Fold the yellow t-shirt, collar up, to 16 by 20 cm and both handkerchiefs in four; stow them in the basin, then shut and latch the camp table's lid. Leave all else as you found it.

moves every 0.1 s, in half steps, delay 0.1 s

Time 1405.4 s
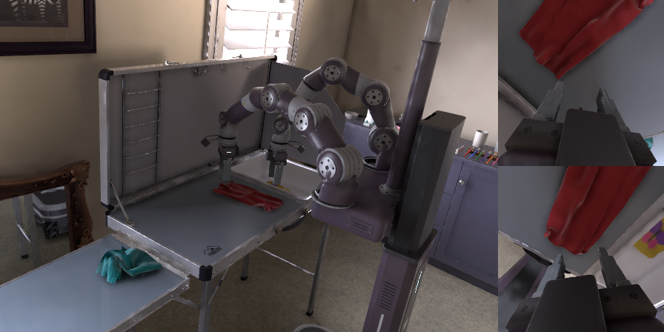C522 R545672652500600500474500596061e584559639 L497672645500600501527501404061e534577598

R494488531500468500500 L509488474499468498500
R493488532500468500503 L507488475498468501503
R492490530500468500500 L509488477498468501500
R490490531501468502503 L510488476500468500503
R487490531501468502500 L510490476499468498500
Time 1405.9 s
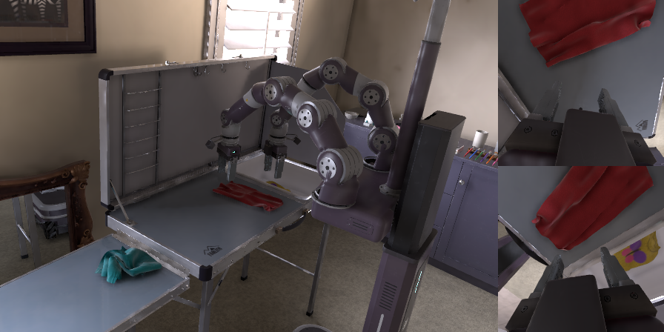C522 R542669661500600500445500584070e584559644 L499669638500600501555501417070e536571594

R487492531500468500503 L507492475499468498503
R483494531502468499500 L507494475500468500500
R482494530503470501500 L509494477500470500500
R484496523501474502500 L508496480499474498500
R490498517500480500500 L506498484499480498500
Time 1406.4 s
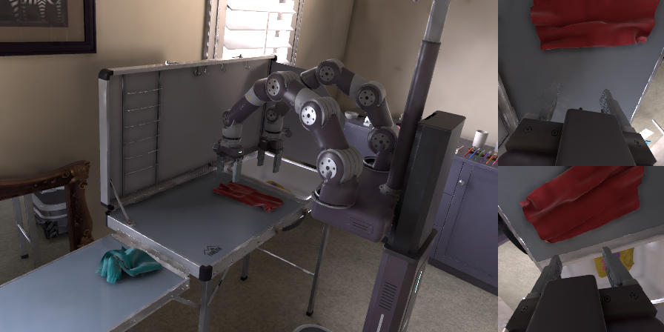C522 R538668669500600500424500564073e582562648 L501668632500600501577500436073e537566591

R494498509 L505498489
L504498495498498501503
R502498499501500502500
L502498499500500500500
hold
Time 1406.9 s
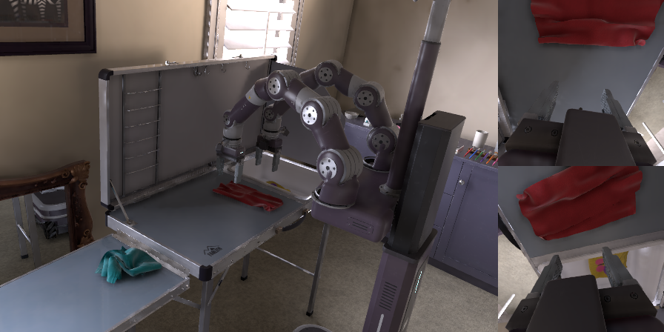C522 R537668671500600500421500561073e582562648 L501668631500600500579500439076e537566590

hold
R494502499500508500500 L502498496
R487504499499516503497 L502498492500500500495
R482506498499524506500 L499500488
R477508499499530506500 L500500486500500500497
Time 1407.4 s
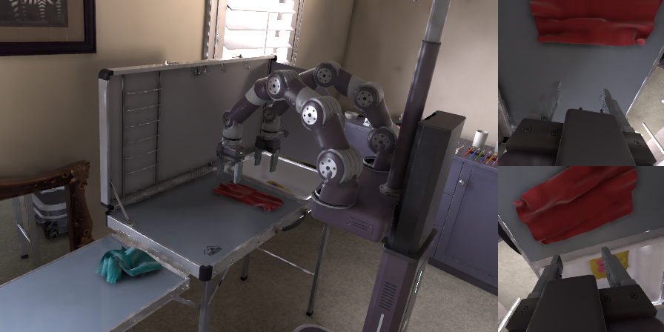C522 R534669671498600500428499569070e580564649 L501668630500600500580500439071e537566590

R476510500501532504500 L500498483
R476510500501534504495 L500498483
R474510498499534506500 L500500483
R474508498500532507497 L501500484500500500495
R474510498500532507500 L501500484
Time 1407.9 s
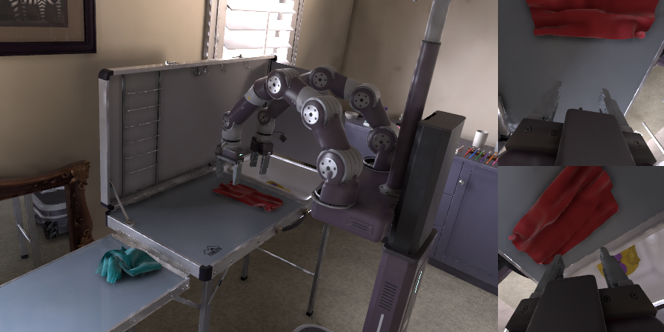C522 R527672671494600501453497588062e577568649 L501668626500600500580500439063e537564587

R476510500499534506500 L500498483500500500497
R476510500499534506500 L499498484
R476508500499532506495 L499498484
R474508498499532506500 L501500484
R474510498500532507497 L503500483498500501495
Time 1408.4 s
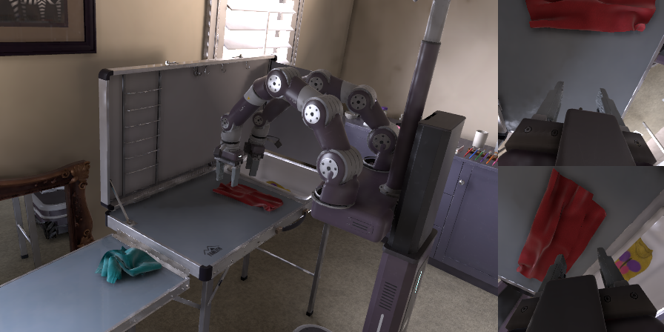C522 R520675671490599502483496598057e574572649 L500668622501600501580500439060e536563585

R476510500500532507500 L501498484
R476508500499532506500 L500498483500500500497
R476510500499534506500 L500500483
R476510500501534504495 L500500486500500500497
R474510498501532504500 L500498486
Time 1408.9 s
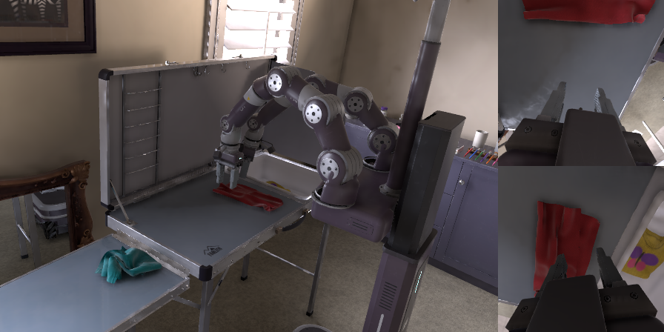C522 R513678671487599506515496599049e570578648 L500669617500600500580500439049e536562583

R474508498500532507497 L501498484
R476508500500532507500 L501498484
R477510499499532506497 L501498484500500500495
R476510500499532506500 L500500483
R476510500500530507500 L501500484
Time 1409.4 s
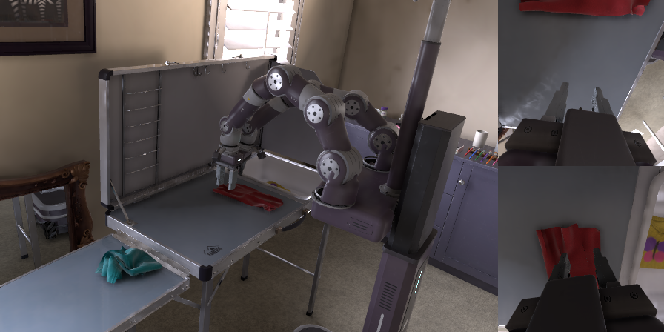C522 R505681671484598509545499590043e567583647 L500669613500600500580500439044e536561581

R480508499501526504500 L501500487
R487504499499520503500 L500498490
R494502499499510503500 L501498494
hold
hold
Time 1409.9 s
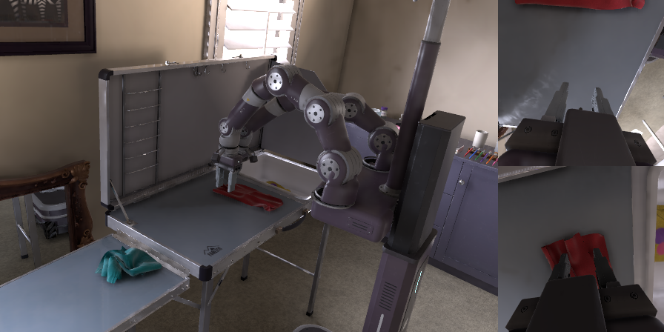C522 R502683671483598512558500582043e565587646 L499669611500600500579500439044e536560580

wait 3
L503498501
hold
L503498501
hold
hold
R493502500500496500496
R484508499499492498492
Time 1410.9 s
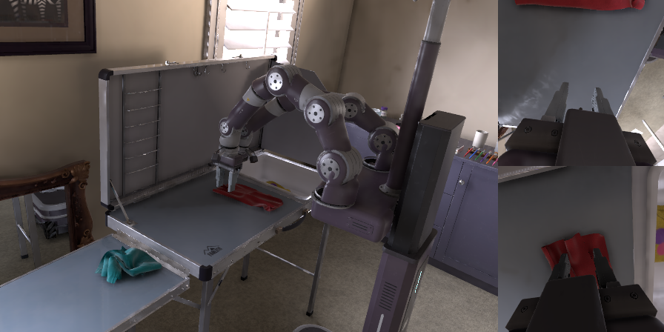C522 R501683671483598512556500583039e564587646 L500669611500600500579500439044e536560580

R479518498498486497500
R479526498498484497500
R486528500499488498500
R494528502500492500500
R500526500
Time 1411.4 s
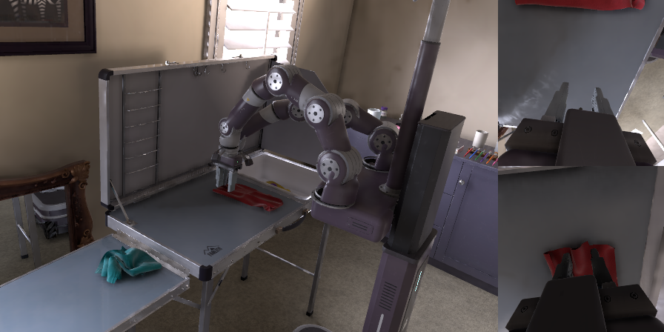C522 R496690671485599508547500588035e561598647 L499669611500600500579500439044e536560580

R500520500
R502512499
hold
R502498499500498500500
hold
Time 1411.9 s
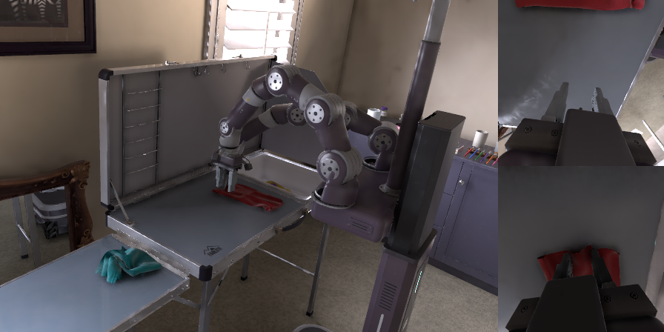C522 R496693671485598508546500589035e561601647 L500669611500600500579500439044e536560580

R503498501500500500500
hold
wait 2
R502498499500500500487
hold
hold
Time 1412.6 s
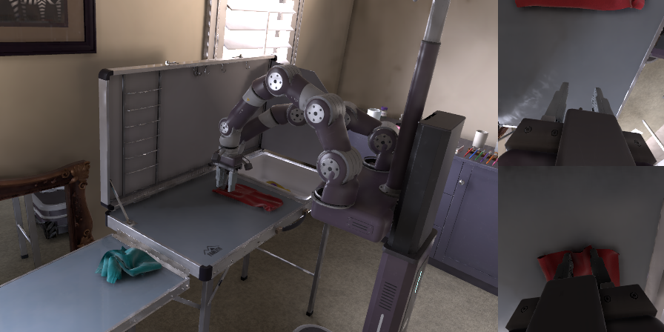C522 R496693671485599508546500589022e561601647 L500669611500600500579500439044e536560580

hold
R504498499500500500490
hold
R502498499500500500497
hold
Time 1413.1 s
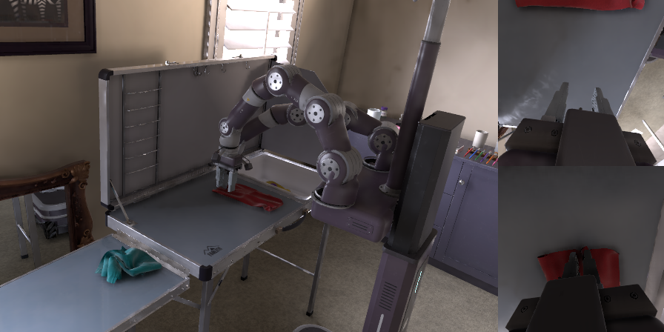C522 R496693671485599508546500589009e561601647 L500669611500600500579500439044e536560580

hold
hold
R503498501501500502495
hold
hold
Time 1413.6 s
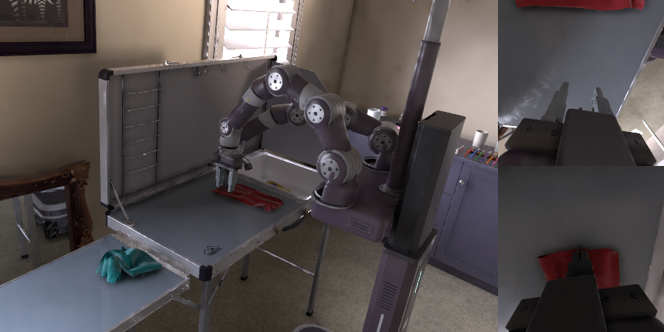C522 R496693671485598508546500589002e561601647 L500669611500600500579500439044e536560580

R502496499
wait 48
R505492504
R507486507
R511484512497500499500
R516486516
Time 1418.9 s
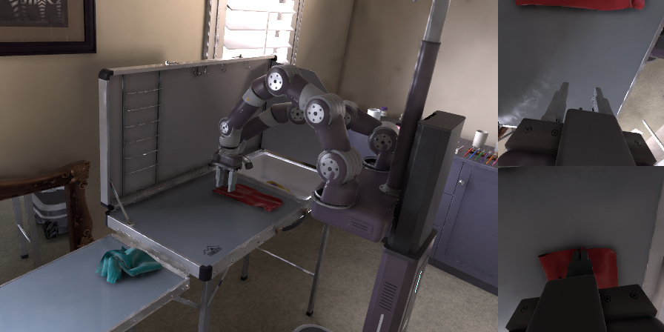C522 R497692672484598508546500589002e562599648 L500669611500600500579500439044e536560580

R516490520
R516496523
R516504523
R514506520
R509510513
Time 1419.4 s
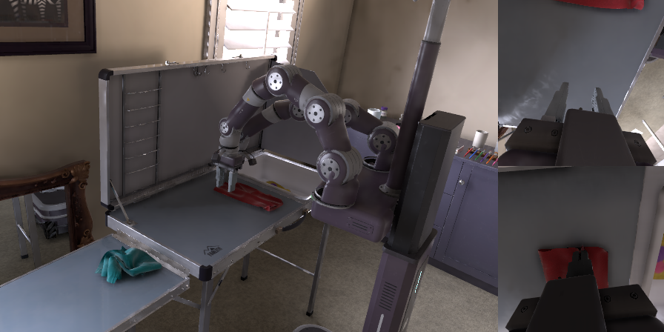C522 R500691678485599507546501589002e564597652 L500669611500600500579500439044e536560580

R507510510
R505506504
hold
hold
hold
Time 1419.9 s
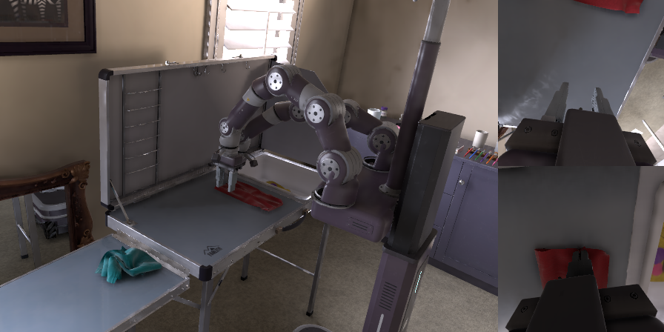C522 R501693679485599507546501589002e564599653 L500669611500600500579500439044e536560580

hold
R502500499
R502502499
R500502500
R501502502
R503502501
R503502501500500500508
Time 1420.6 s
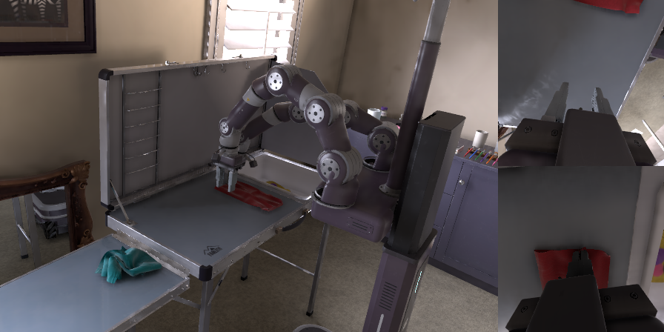C522 R501694680485599507546501589002e564600653 L500669611500600500579500439044e536560580

R505500504
R507498507501500502509
R507498507
R507498507500500500509
R507498507
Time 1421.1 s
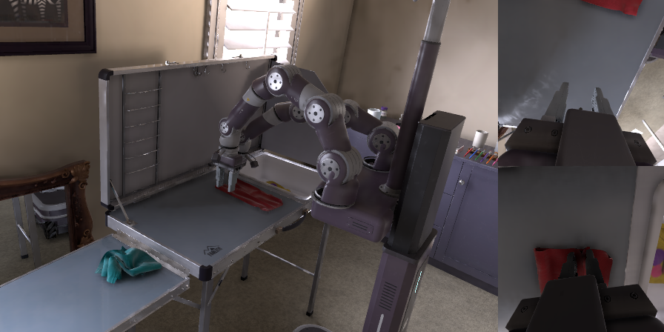C522 R502694681484598508546500589028e564599654 L500669611500600500579500439044e536560580

R506498505
hold
hold
hold
R504476499 L505498507
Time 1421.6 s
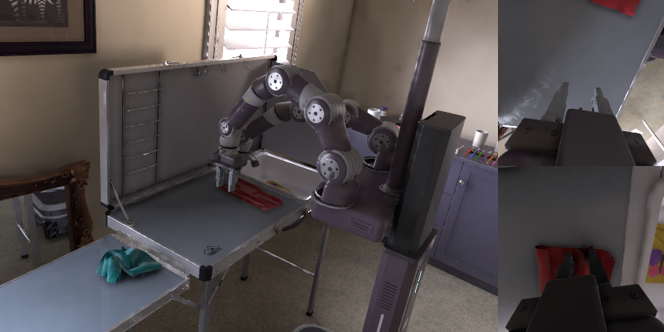C522 R503694682485599507546501589028e564599654 L500669611500600500579500439044e536560580

R506454498502498499500 L507498514
R505446497502492499500 L509498520
R508450494501486497503 L509498523498498501500
R515462497499478496500 L509500523
R520474498499470496505 L508502522
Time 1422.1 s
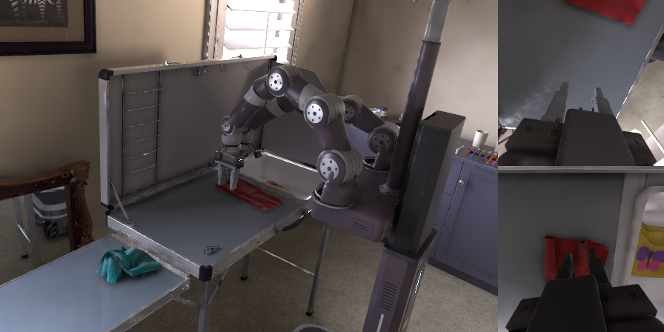C522 R505682682485599507537499593031e567589653 L501669617500600499580500440044e537561583

R526480499499466496500 L508502522
R529482500499466496500 L506502520
R533484499498466494500 L506502520
R535488498498466494503 L508502519501498502503
R535490498498466494500 L508504519
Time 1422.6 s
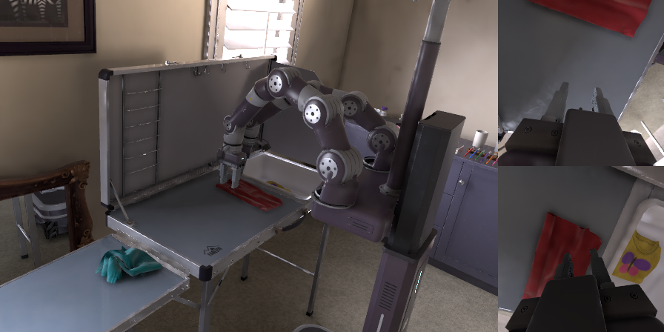C522 R512678682488599502505499600036e570582655 L503670623500600499580500441047e537563587

R534492496499468496503 L508506519
R532496493499466496500 L508506519
R529498492499466496503 L508506519
R527498493501466494500 L511506519502498499500
R528498491502466496503 L512508521502498499504
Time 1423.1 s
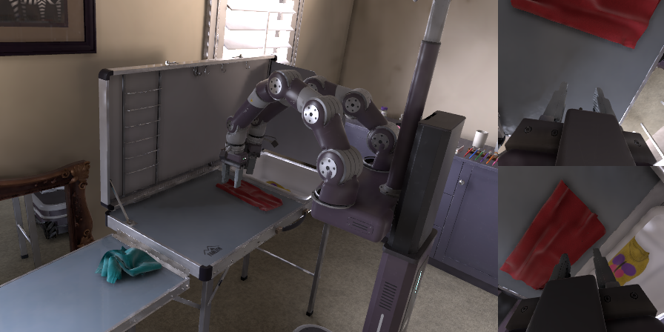C522 R520678680492600498473500596042e573578655 L505672628500600500581500441047e538566590

R528498491502466496500 L510510522
R528500491502466496503 L509510520
R526502489502466496500 L512512521
R525502487502468496503 L512514521501500502503
R527504486502466496500 L512514521
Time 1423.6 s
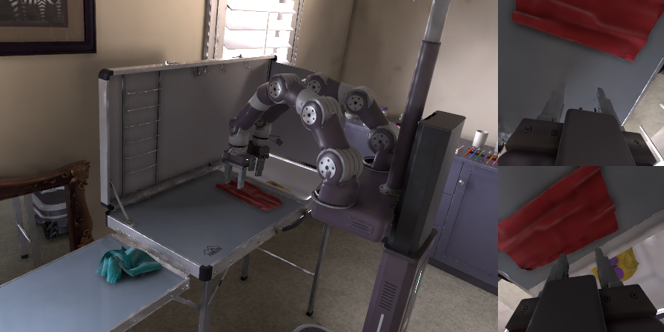C522 R527679678496600499443499582051e575575654 L508676634500600500581500442054e539570595

R527504486502466496503 L513514523500498500500
R527506486502466496500 L513518523
R525508487502466496500 L512518521
R521508488501472497500 L511514516
R516506489501480497500 L509510513501500502503
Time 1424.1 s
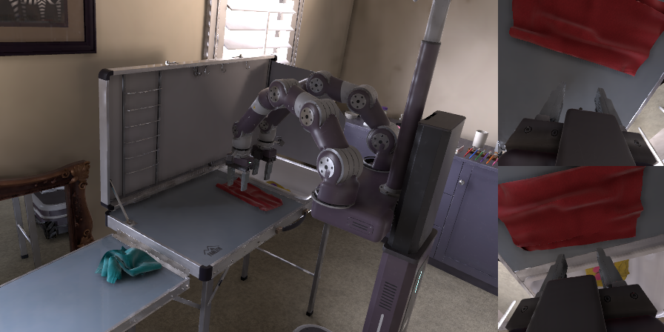C522 R534681675499600500421500561054e576573653 L511681640500600499582500442054e540575599

hold
R503500498500498500503
R502498499500500500500 L502498499502500499500
hold
R501498497
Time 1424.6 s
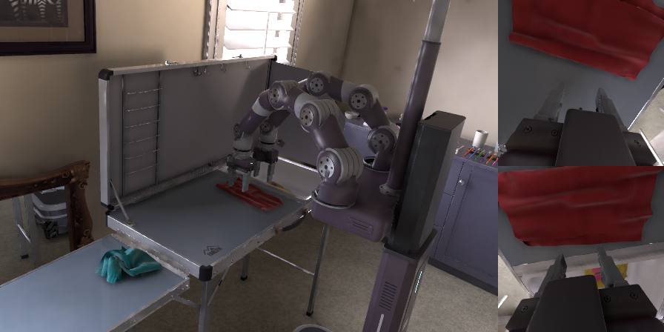C522 R535681674500600500418500558057e576573652 L512681641500600500582500442057e540575600

hold
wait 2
R501500497500502500496 L507500510502502499497
R500502493500504500490 L514504524505504497492
R499508491498506501500 L519512535508506494500
R500514490498508501494 L521518537510508493487
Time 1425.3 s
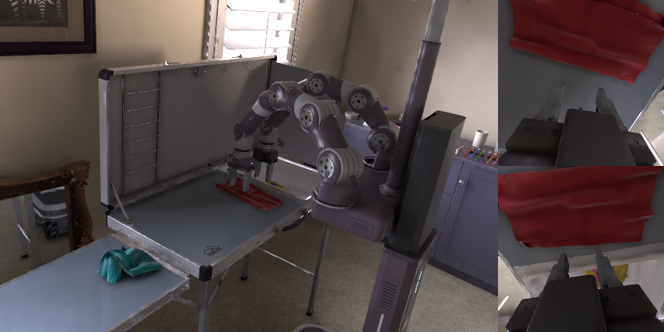C522 R534682673500600500419500559047e576574652 L513682645502600502581500441057e540578601

R500518493498508501500 L517522532512508492500
R501522494498508501500 L511524524512508492485
R502528496 L506528513508506494500
R501530497501504502500 L503530505505502497500
R501528497 L503528501
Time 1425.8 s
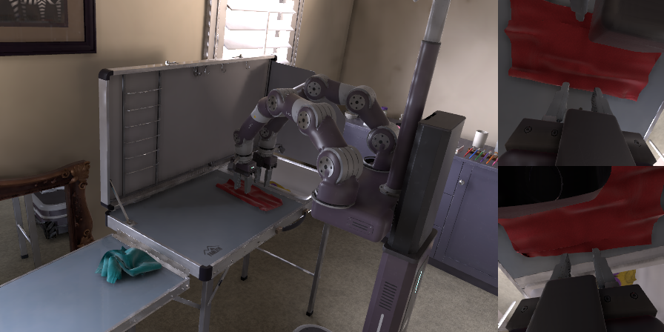C522 R534689672499600498423501564041e574579653 L517690651508599509577499436042e539585604

R502526499 L501524497503500501500
R502512499 L501512497
R502502499
R502498499500500500497
hold
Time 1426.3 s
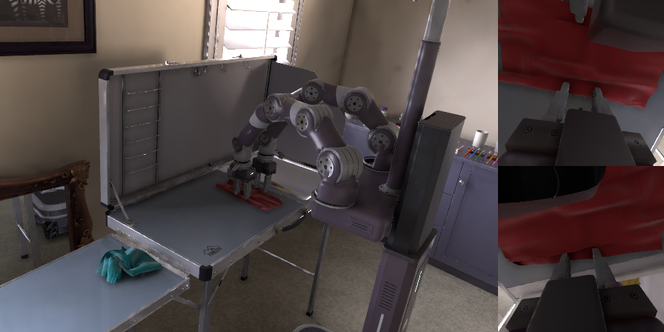C522 R534693672499600499424500565041e573581654 L517694651508599511577500436042e539587604

hold
hold
hold
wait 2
L502500499
R501502497 L502502499
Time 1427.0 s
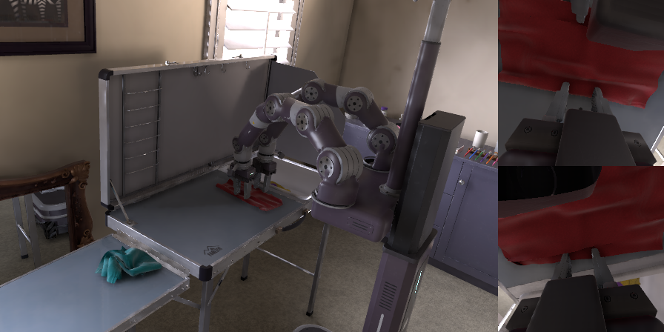C522 R534693672499600499424500565038e573581654 L517694651508599511577500436042e539587604

R501504497 L502504499
R502504499 L502504499
R502504499 L502504499
R502506499 L502504499
L502502499
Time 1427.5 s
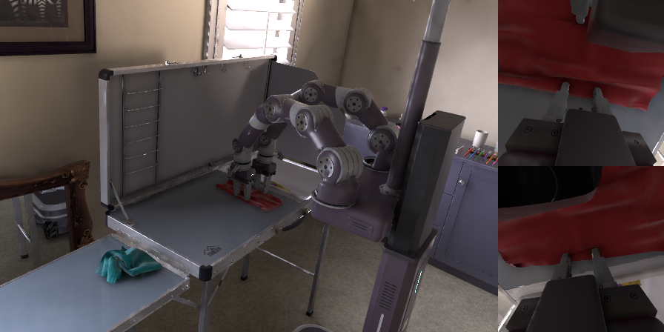C522 R534695672499600499424500565038e572583654 L517696652508599511577500436042e538588605

L502500499
hold
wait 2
R501502497 L500500500
R501504497 L500504500
L502504499
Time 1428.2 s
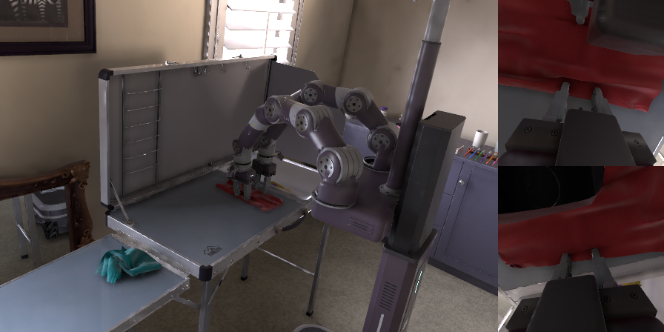C522 R534695672499600499424500565038e572583654 L517696652508599511577500436042e538589605

L502504499
L502506499
R502504499500500500490 L502506499499500498490
R502506499500500500490 L502506499499500498490
L501504497
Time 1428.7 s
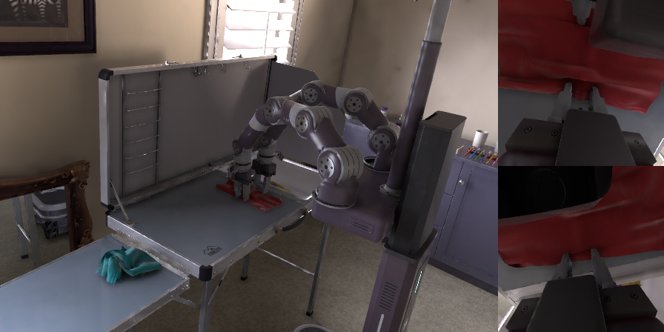C522 R534695672499600499424500565028e572583654 L517697652509599510577500436032e538590605

R502504499500500500503
R502504499500500500493 L503504498500500500490
R502504499500500500490 L503504498500500500490
L503504498500500500490
hold
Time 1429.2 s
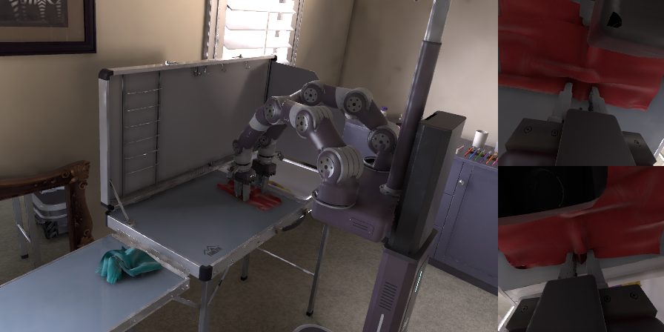C522 R534695672499600499424500565021e572583654 L517697652508599510577501436032e538590605

hold
hold
R502506499500500500503 L501504497502500499503
hold
R503504498502500499490 L501506497499500498490
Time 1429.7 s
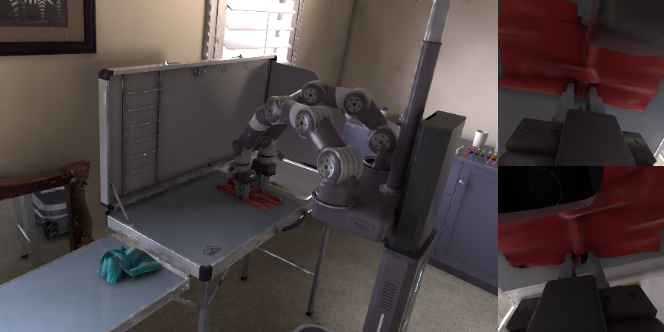C522 R534695672498600498424500565024e572583654 L517697652508599511577501436025e538590605

R503504498502500499490 L502506499499500498490
hold
L502504496
R502506499500500500493 L502504496500500500492
R502504499500500500493 L503504498500500500492
L503504498500500500495
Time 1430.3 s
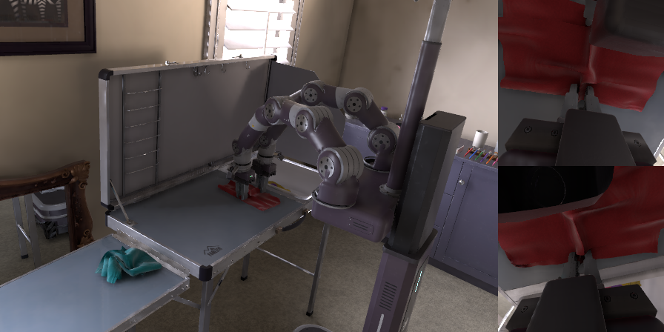C522 R534695672499600499424500565005e572583654 L517697652509599511577500436006e538590605

R502504499500500500504 L502504499500500500504
R502504499500500500495 L502504499500500500495
hold
hold
L502506496
